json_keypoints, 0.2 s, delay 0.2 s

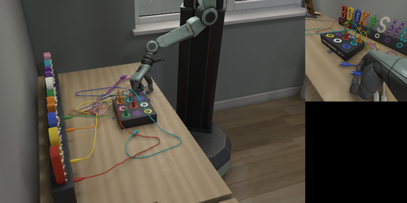R 379 -222 -3, 22 27 -94, 78 -62 0, 10, tips 22 35 128, 23 77 130, 8 52 89, -14 48 80. Base. Camera 1710 186 840, -82 -22 -53, -26 97 -1
{"arm": {"points": [353.0, -254.5, 110.0, 367.3, -213.1, -2.7, 391.0, -231.9, -2.6], "thumb": [22.5, 35.2, 128.1], "index": [23.4, 77.0, 130.4], "middle": [7.9, 52.3, 89.4], "ring": [-13.6, 48.2, 79.9]}, "base": [0.0, 0.0, 0.000]}

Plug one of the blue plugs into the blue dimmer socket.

{"arm": {"points": [353.3, -254.2, 107.8, 370.0, -214.8, -5.0, 388.7, -229.7, -4.9], "thumb": [22.5, 39.2, 128.1], "index": [24.4, 72.0, 130.4], "middle": [7.9, 52.4, 89.6], "ring": [-13.7, 48.2, 80.0]}, "base": [-0.1, 0.0, 0.000]}
